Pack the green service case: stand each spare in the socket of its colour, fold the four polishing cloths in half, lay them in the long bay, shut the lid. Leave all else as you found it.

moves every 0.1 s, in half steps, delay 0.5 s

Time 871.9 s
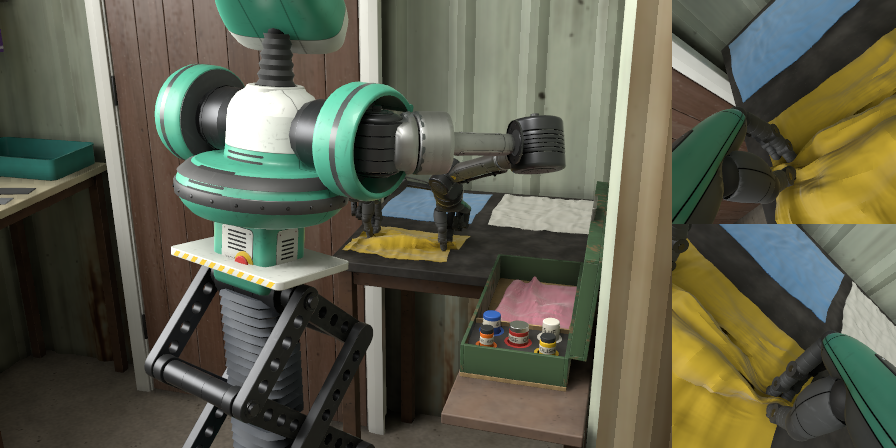C520 R561674686500600499527501596001t515531624i524546624m506548624r490543556l478542551e587591591 L517674705500600499460499409007t515455623i524441625m506425624r490457556l478458551e425618708

R500484502 L498484499m500501500
R500484502 L498484499
R500484502m499494497 L500484498
R500484500 L500484498
R502482501 L500484498
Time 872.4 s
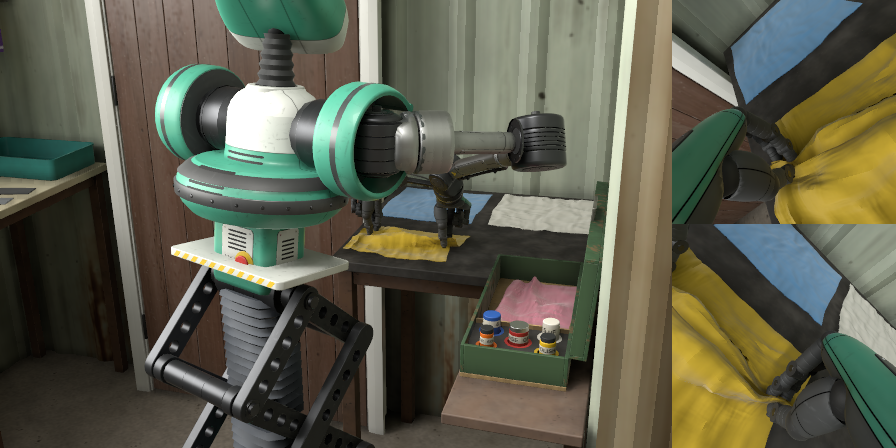C520 R561671686500600499527501596000t515532624i524547625m507548624r490543556l478542551e587590591 L517672705500600499460499408003t515452623i524440625m506429623r490457556l478458551e425618708

R502482501 L500484498
R500484502 L500484498
R500484500 L500484498
R500484502 L500484498
R500484502 L500484498
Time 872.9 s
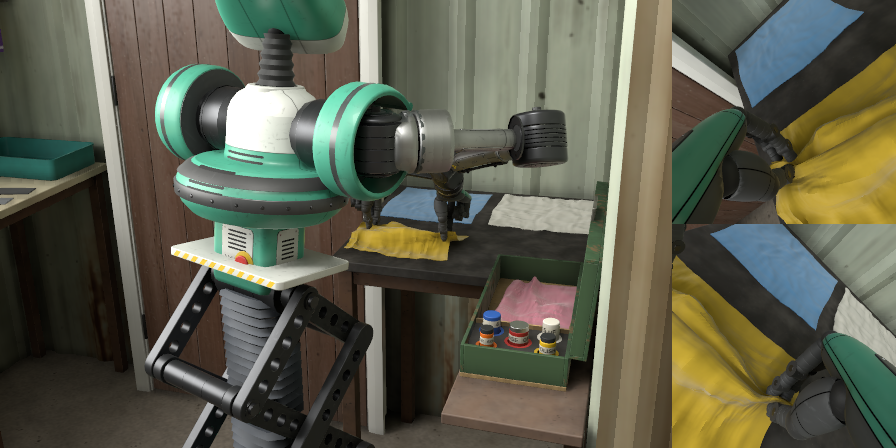C520 R561668686500600499527501596000t515532625i524547625m507548624r490543556l478542551e588588590 L517668705500600499460499409003t515452623i524440625m506429623r490457556l478458551e425617708

R500484502 L500484498
R500484500 L500484498
R500486500 L500486498
R500488500 L500488498
R500492502 L500490498
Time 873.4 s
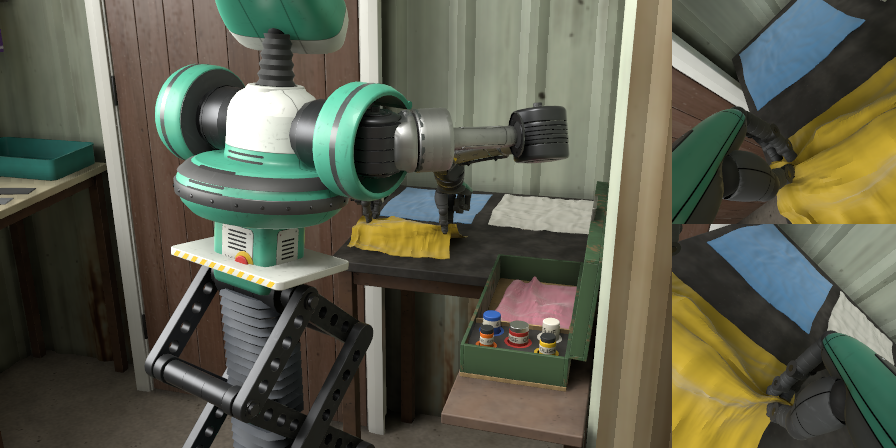C520 R561663687500600499527501596000t515532625i524547625m507548624r490543556l478542551e588586590 L517664704500600499460499409003t515452623i524440625m506429623r490457556l478458551e425616709

R500494502
hold
hold
hold
R500494498 L500494500
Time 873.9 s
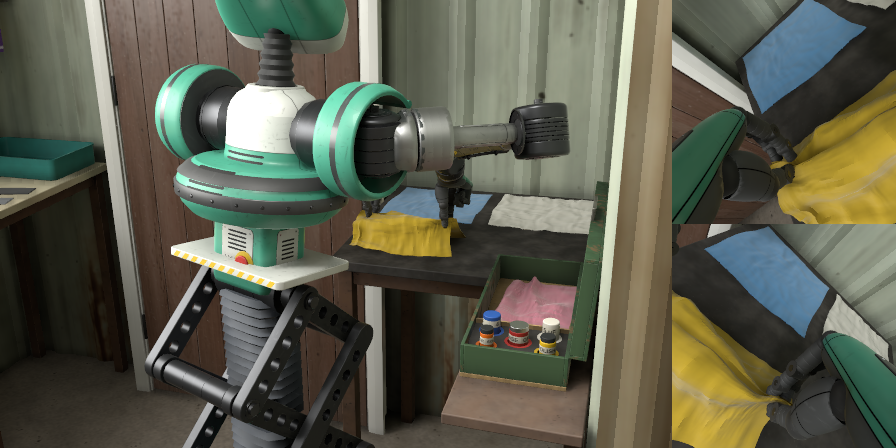C520 R562660687500600499527501596000t515532625i524547625m507548624r490543556l478542551e588585589 L517660704500600499460499408003t515452623i524440625m506429623r490457556l478458551e425615709

R500490498 L500488500
R500484500 L500484500
R500480500 L498480499
R500476500 L500476498
R500474500 L500474500
R500474498 L500474500e506486507
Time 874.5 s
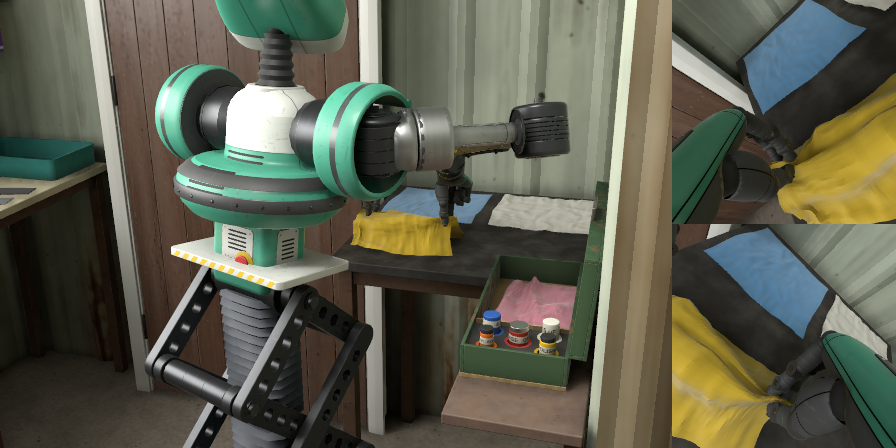C520 R562659687500600499527501596000t515532625i524547625m507548624r490543556l478542551e588584589 L517659704500600499460499409003t515452623i524440625m506429623r490457556l478458551e425615709

R500474498 L500472500
R500474498 L500472498
R500474498 L499474496
R499474496 L497474497
R497474497 L497474497
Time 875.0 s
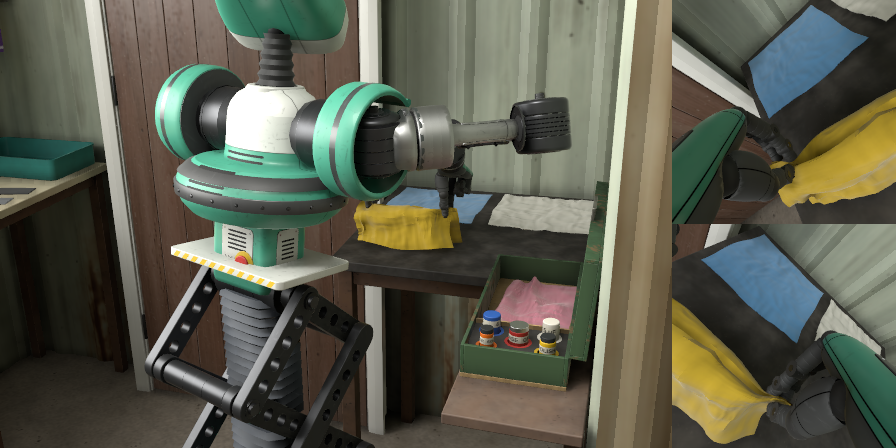C520 R562653687500600499527501596000t515532625i524547625m507548624r490543556l478542551e588582588 L517653704500600499460499409003t515452623i524440625m506429623r490457556l478458551e426613710

R497474495 L497474495
R496476493 L498474492
R498476490 L498474490
R498474490 L496476491
R496474491 L496476491
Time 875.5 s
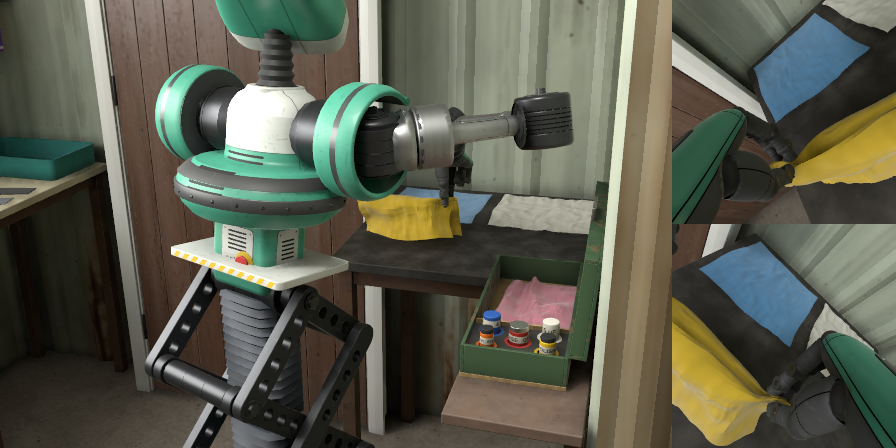C520 R561646687500600499527501596000t515532625i524547625m507548624r490543556l478542551e589580587 L517647703500600499460499409003t515452623i524440625m506429623r490457556l478458551e427611711

R495476489 L496476491
R497478488e500484490 L495476489
R497478488 L495476489
R496480491 L498478490
R496482493 L498482492e507488503
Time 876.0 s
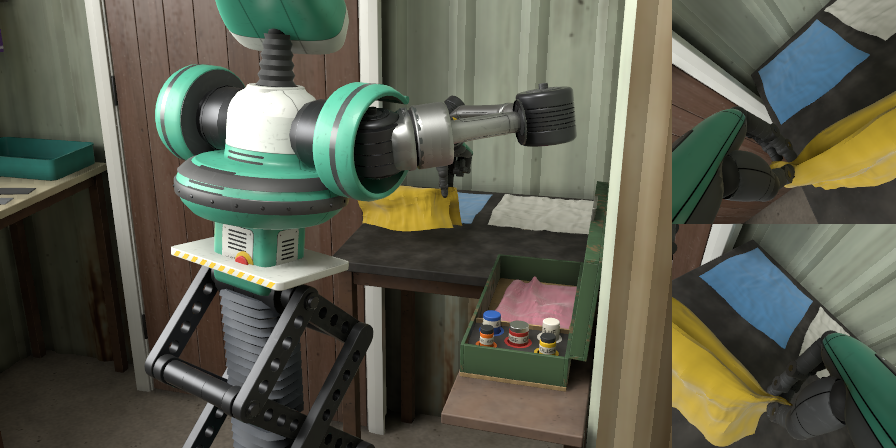C520 R561640685500600500527500596000t515532625i524547625m507548624r490543556l478542551e589577584 L516640701500600499460499409003t515452623i524440625m506429623r490457556l478458551e428609712

R497486495 L498488492
R499490496 L497490497
hold
L500498500
hold
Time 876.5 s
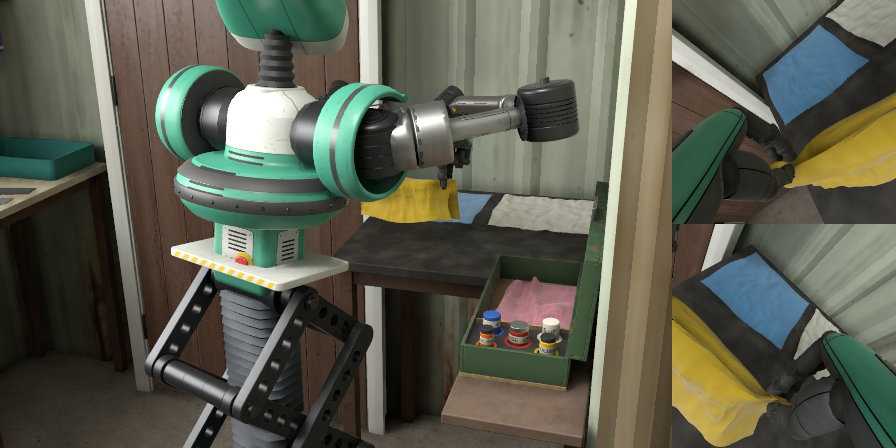C520 R560634682500600500527500596000t515532625i524547625m507548624r490543556l478542551e589574582 L515634699500600499460499408003t515452623i524440625m506429623r490457556l478458551e430608713

hold
hold
hold
hold
hold
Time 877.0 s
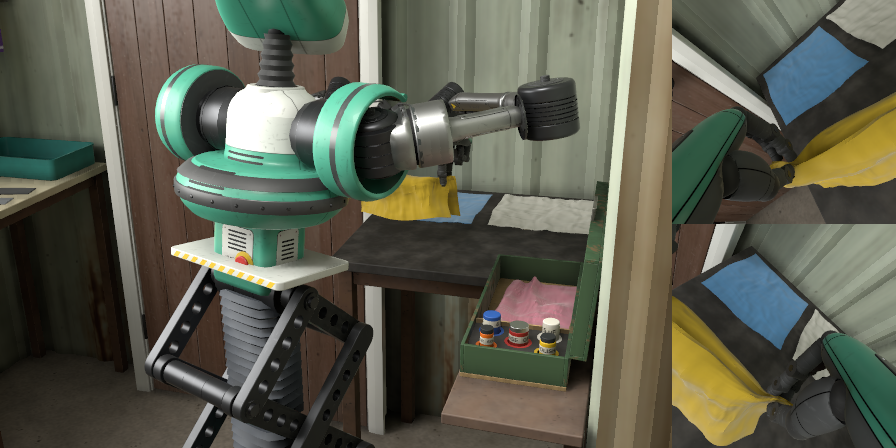C520 R559633681500600499527501596000t515532625i524547625m507548624r490543556l478542551e589573581 L515633698500600499460499409003t515452623i524440625m506429623r490457556l478458551e431606713

hold
hold
hold
hold
hold
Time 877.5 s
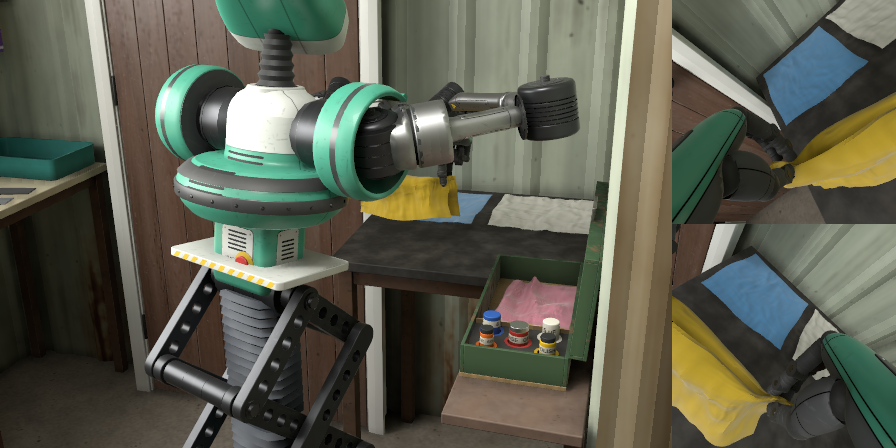C520 R559633681500600499527501596000t515532625i524547625m507548624r490543556l478542551e589573581 L515633698500600499460499409003t515452623i524440625m506429623r490457556l478458551e431606713

B500500495
B500501486
B499501475
B499502464
B499502454
B499503444
